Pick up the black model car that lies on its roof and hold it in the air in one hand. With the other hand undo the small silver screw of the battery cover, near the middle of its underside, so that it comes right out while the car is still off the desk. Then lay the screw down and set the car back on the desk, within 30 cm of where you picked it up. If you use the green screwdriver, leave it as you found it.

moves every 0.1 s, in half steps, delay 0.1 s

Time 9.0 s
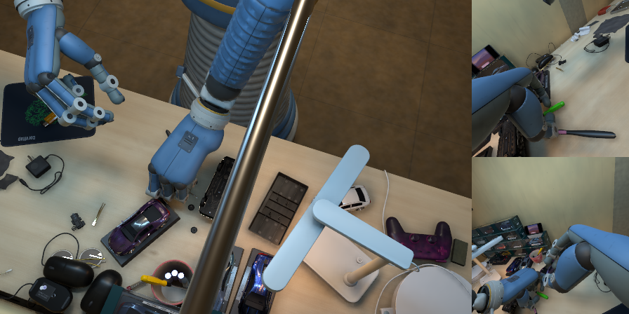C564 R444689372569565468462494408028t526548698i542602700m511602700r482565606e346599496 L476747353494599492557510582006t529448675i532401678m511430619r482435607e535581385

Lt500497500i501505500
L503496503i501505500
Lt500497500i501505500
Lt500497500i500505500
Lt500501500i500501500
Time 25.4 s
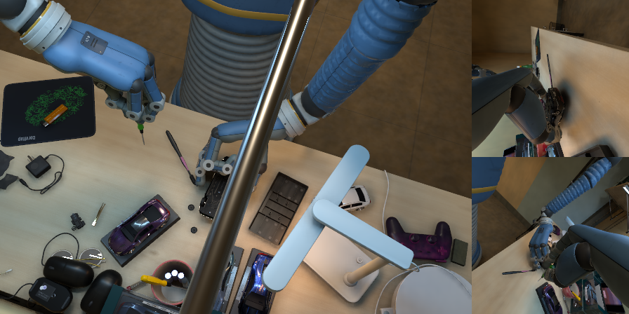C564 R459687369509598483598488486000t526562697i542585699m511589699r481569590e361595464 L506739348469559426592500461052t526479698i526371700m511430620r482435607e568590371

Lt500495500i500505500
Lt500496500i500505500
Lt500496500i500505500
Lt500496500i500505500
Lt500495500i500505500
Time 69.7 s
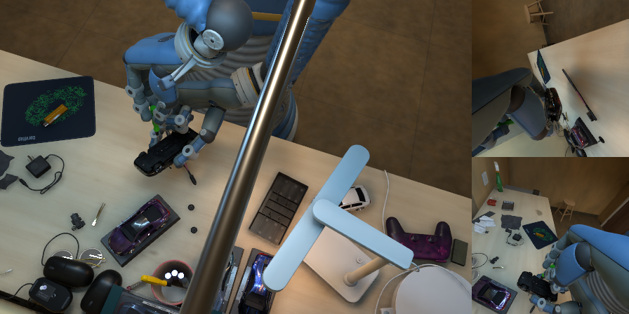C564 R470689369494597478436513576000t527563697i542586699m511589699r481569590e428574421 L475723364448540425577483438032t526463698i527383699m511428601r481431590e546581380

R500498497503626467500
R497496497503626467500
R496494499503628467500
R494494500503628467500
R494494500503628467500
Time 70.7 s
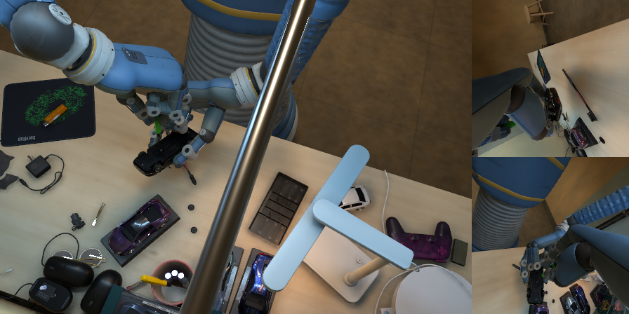C564 R469690368503599485594502535000t527563697i542586699m511589699r481569590e384586441 L474723364448540425576483438032t526463698i527383699m511428601r481431590e546581380

R500490503502582474500
R502492504501558482500
R503492503499532489500
R501496501500514494500
hold
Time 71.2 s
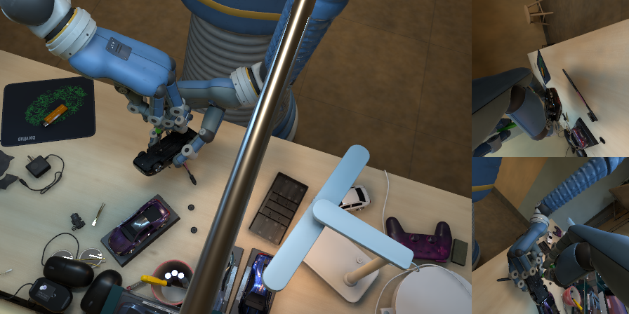C564 R469689368509598483598489486000t527563697i542586699m511589699r481569590e370581455 L474723364448540425577483438032t526463698i527383699m511428601r481431590e546581380

hold
R503496503
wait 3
R504496501
hold
hold
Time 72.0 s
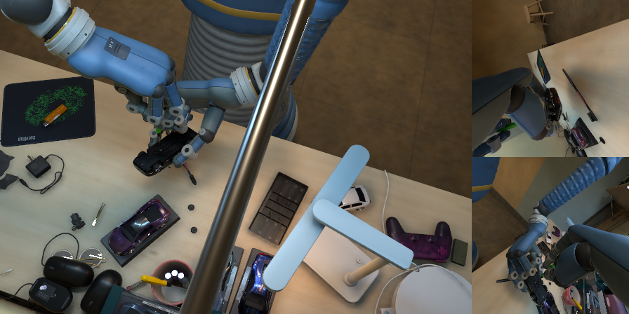C564 R469689368509598483598488486000t527563697i542586699m511589699r481569590e370581456 L474723364448540425577483438032t526463698i527383699m511428601r481431590e546581380

R503496503
hold
R503496503
hold
Re497528494
Re490542499
Re485558502
Re482566505
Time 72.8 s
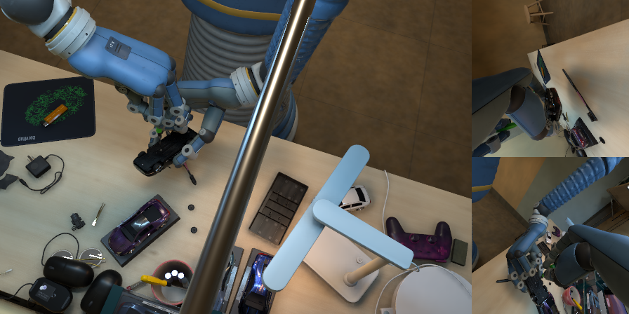C564 R469689368509598483598488486000t527563697i542586699m511589699r481569590e369583456 L474723364448540425577483438032t526463698i527383699m511428601r481431590e546581380

Re483574504
Re485576505 Lt502473494
Re487582502
Re490580502
hold
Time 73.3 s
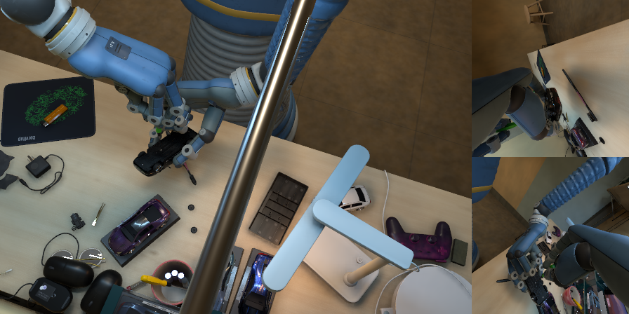C564 R469689368509598483598489486000t527563697i542586699m511589699r481569590e365596458 L474723364448540425577483438032t526463698i527383699m511428601r481431590e546581380

hold
hold
hold
R503502503
R501508501
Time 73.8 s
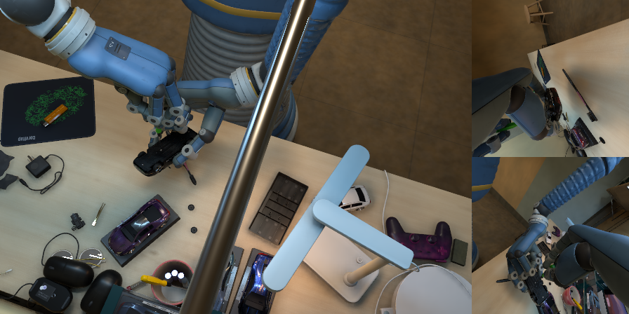C564 R469689368509598483598488486000t527563697i542586699m511589699r481569590e364602459 L474723364448540425577483438032t526463698i527383699m511428601r481431590e545581380

R501510501
R503506500
R504502498
R507500498
R507500498
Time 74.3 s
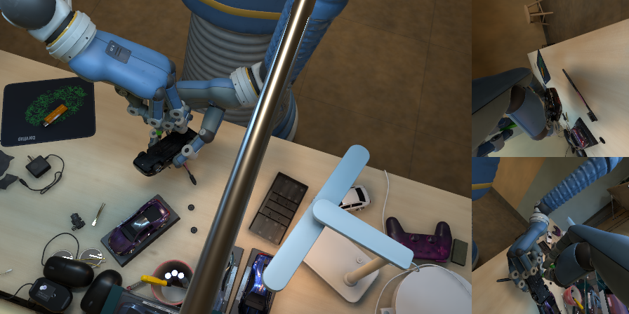C564 R469691368509598483598488486000t527563697i542586699m511589699r481569590e364603459 L474723364448540425577483438032t526463698i527383699m511428601r481431590e545581380

R507500498
R504500498
hold
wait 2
R500496503
R500494503
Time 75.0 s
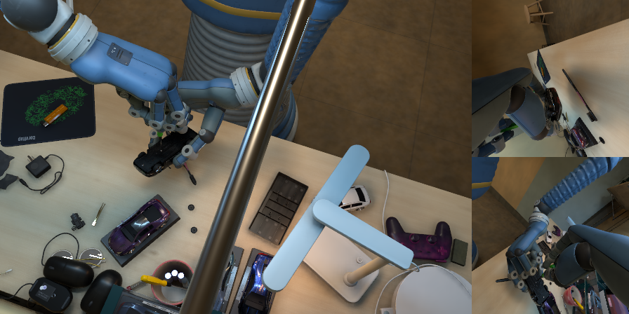C564 R469691367509598483598488486000t527563697i542586699m511589699r481569590e364603458 L474723364448540425577483438032t527463698i527383699m511428601r481431590e545581380

R497492506
R497494506
hold
hold
hold
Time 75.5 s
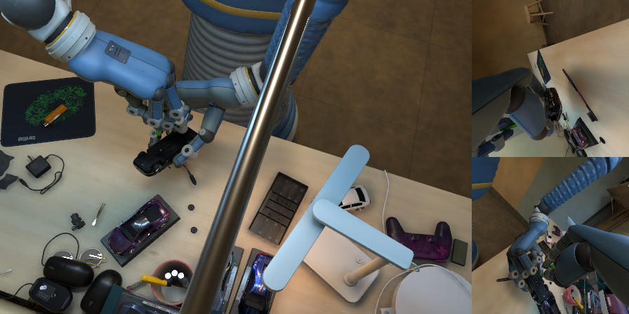C564 R468691368509598483598488486000t527563697i542586699m511589699r481569590e364603459 L474723364448540425577483438032t527463698i527383699m511428601r481431590e545581380

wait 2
R504498501
R506500500
hold
R504502498
hold
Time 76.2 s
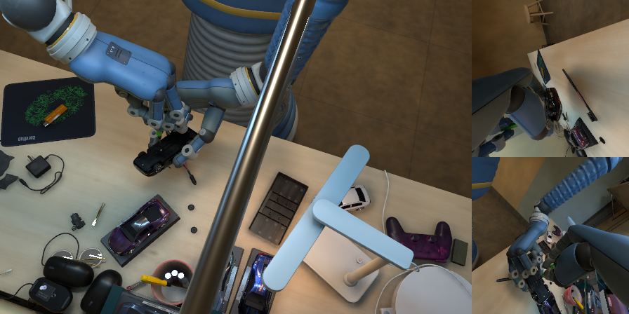C564 R469691367509598483598488486000t527563697i542586699m511589699r481569590e364603459 L474723364448540425577483438032t527463698i527383699m511428601r481431590e545581380

hold
R504498501
hold
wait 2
R501500501
R501500501500498500500
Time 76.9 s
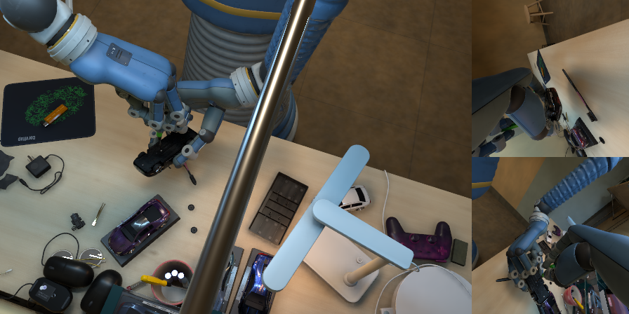C564 R469692367509598483598488486000t527563697i542586699m511589699r481569590e364603458 L474723364448540425577483438032t527463698i527383699m511428601r481431590e545581380

R501502501500488503500
R504502501500476506500
R504502501499458510500
R506502500498444514500
R507500501498430517500
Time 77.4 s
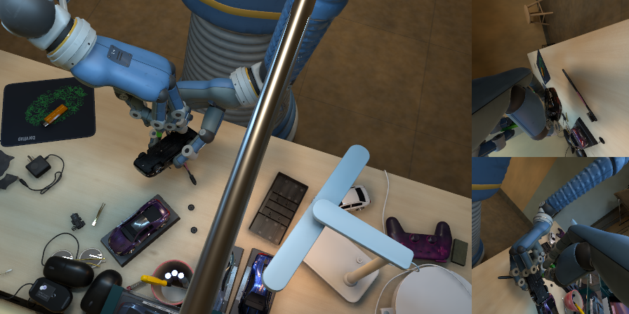C564 R469692367509598484599490497000t527563697i542586699m511589699r481569590e366605456 L474723364448540425577483438032t527463698i527383699m511428601r481431590e545581380

R507500501498422520500
R509500502497416521500e596508409
R509500502497414521500
R509500502498414523500 Lt499473494
R509498502497416524500
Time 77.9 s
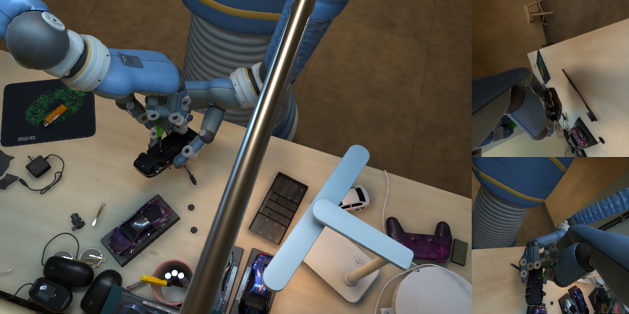C564 R469692367507599485586502551000t527563697i542586699m511589699r481569590e381607441 L474724364448540425577483438032t527463698i527383699m511428601r481431590e545581380

R509498502497416524500
R507500504497414524500
R506500505497414524500
R506502505496414526500
R504500504496414526500
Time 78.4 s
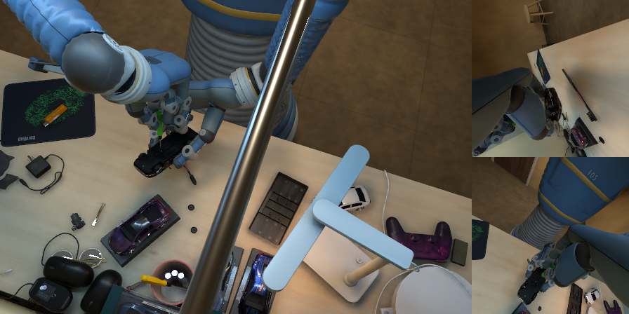C564 R470692367502599485539513591000t527563697i542586699m511589699r481569590e400602427 L474723364448540425577483438032t527463698i527383699m511428601r481431590e545581380

R504500504496414526500
R503500506497414524500e584462470
R503500506497414524500
R502500507498414523500e571440484
R500500506498416523500e566434490
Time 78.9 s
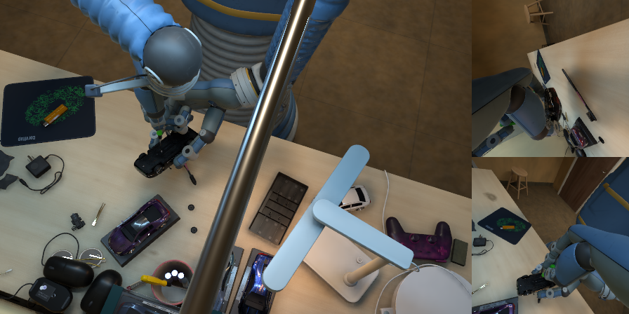C564 R470692368497598481475518595000t527563697i542586699m511589699r481569590e415594421 L474724364448540425577483438032t527463698i527383699m511428601r481431590e545581380

R499500507497416521500
R497500506497414521500
R497500506497414521500
R497500506498414523500
R500500506497416521500
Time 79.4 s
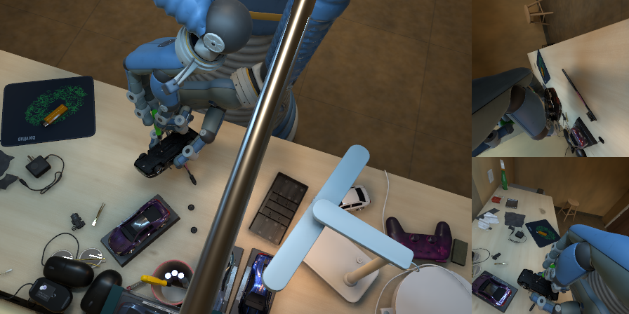C564 R470692368496597476422512561000t527563697i542586699m511589699r481569590e424581420 L474724364448540425577483438032t527463698i527383699m511428601r481431590e545581380

R497500506497416521500
R497500506497416521500
R496500504497414521500
R496500504498414520500
R496500504498416520500e474468520
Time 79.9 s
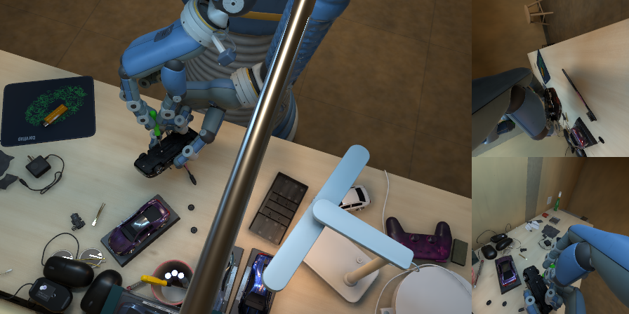C564 R470692368498596472400499503000t527563697i542586699m511589699r481569590e424572423 L474724364448540425577483438032t527463698i527383699m511428601r481431590e545581380

R497500506498416520500
R496500504497416521500
R497500503497416521500
R497500503498416520500
R497500503497416519500e437472540
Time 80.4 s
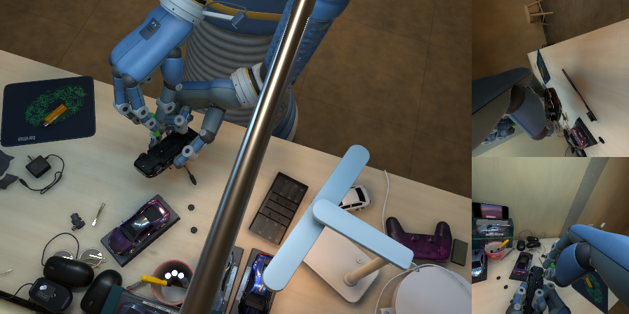C564 R469692368502595470419484444000t527563697i542586699m511589699r481569590e418562429 L474724364448540425577483438032t527463698i527383699m511428601r481431590e546581380

R497498503497416519500
R497500503497416519500
R497498503497414519500e419480554
R497498503497414519500 Lt498473494i504528494
R497500503498414517500
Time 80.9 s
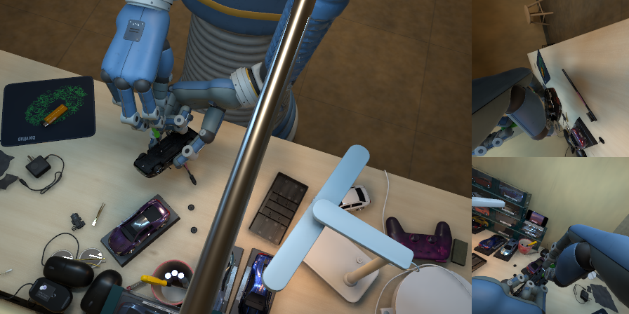C564 R469692368507596471470474408000t527563697i542586699m511589699r481569590e406555438 L474723364448540425577483438032t527463698i527383699m511428601r481431590e546581380

R499500501498416517500e416502556
R497500500498416517500
R499498501497416519500
R497498500495414517500
R499498501495416517500
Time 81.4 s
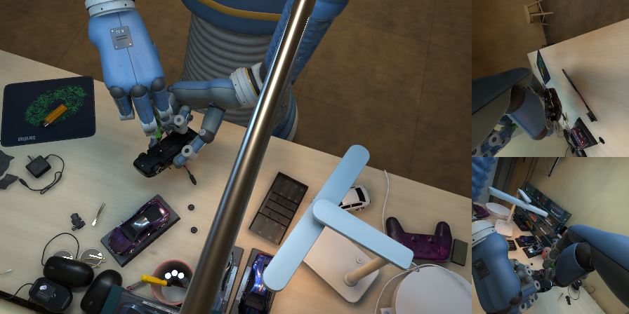C564 R469692367510597476533474409000t527563697i542586699m511589699r481569590e391552450 L474724364448540425577483438032t526463698i528383699m511428601r481431590e546581380

R497500500497416516500
R499500499498416517500
R497500497495416517500e430616506
R497500497495416517500
R500500500497416516500
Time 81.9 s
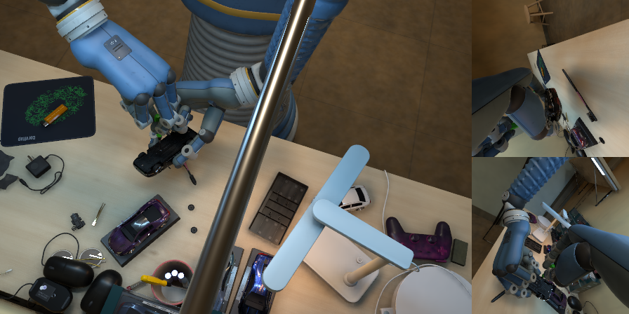C564 R469692367509598481584482448000t527563697i542586699m511589699r481569590e377564456 L474723364448540425577483438032t526463698i528383699m511428601r481431590e546581380

R503500500497416516500
R504500498497416516500
R506500500498418517500
R506500500497416519500
R507500501498416520500
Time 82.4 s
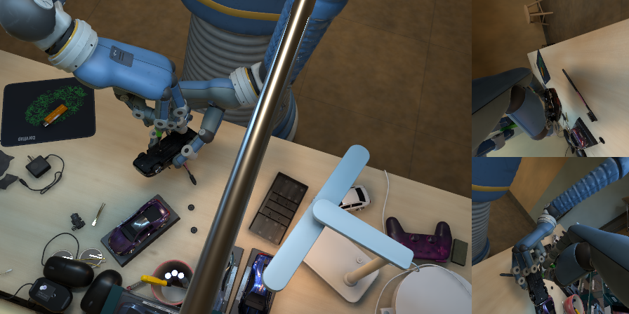C564 R469692367508598484599493508000t527563697i542586699m511589699r481569590e377580449 L474723364448540425577483438032t526463698i527383699m511428601r481431590e545581380

R508500500498416520500
R510500501498416523500 Lt501473494
R507500501498416523500
R509500502497416524500
R507500504495416523500
